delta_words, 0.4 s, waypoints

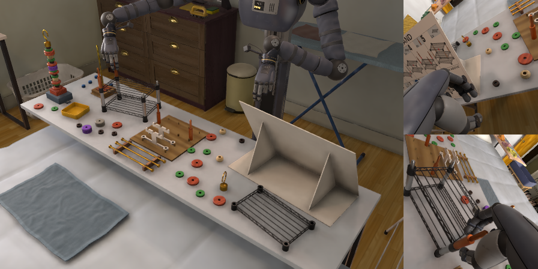R -414 802 1751, 2 100 -2, 12 -2 -99, 26, tips 15 26 124, 24 67 125, 6 68 125, -10 42 59, -22 40 54. L 247 806 1462, 0 100 0, 34 0 94, 28, tips 15 -25 124, 24 -68 125, 6 -68 125, -10 -40 66, -21 -39 60. Base. Camera 982, 0 57 82, 100 0 0

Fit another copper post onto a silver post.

R up 9 open 1t500499500i500501500m501500500r500500505l501499505 L open 1t499500500m500500500r500500500l499500499 B500500500
